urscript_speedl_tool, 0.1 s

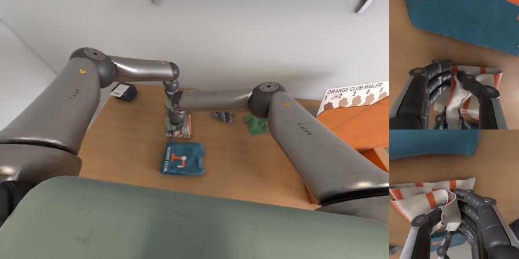R -122 645 413, -20 94 28, -98 -21 -3, 2, tips 0 -10 145, 23 8 146, 0 9 146, -23 9 146. L -124 647 528, -4 100 1, 100 4 2, 8, tips 0 14 145, 23 -12 147, 0 -12 146, -23 -12 147. Base. Head 7 57. Camera 1502, 0 84 54, 100 0 0

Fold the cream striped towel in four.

speedl(in_tool([-0.004, 0.016, 0.010, -0.05, -0.03, 0.00]), a=5) # right
rq_move(242) # right
set_thumb([0.000, 0.024, 0.010]) # right
set_index([0.000, -0.018, -0.001]) # right
set_middle([0.000, -0.026, 0.012]) # right
set_ring([0.000, -0.023, 0.000]) # right
speedl(in_tool([-0.001, -0.015, -0.006, 0.44, 0.04, 0.00]), a=5) # left
rq_move(231) # left
set_thumb([0.000, -0.022, 0.000]) # left
set_index([0.000, 0.030, -0.001]) # left
set_middle([0.000, 0.022, -0.002]) # left
set_ring([0.000, 0.018, 0.002]) # left
set_base([0.000, 0.000, 0.00])
set_head([0.00, 0.00])
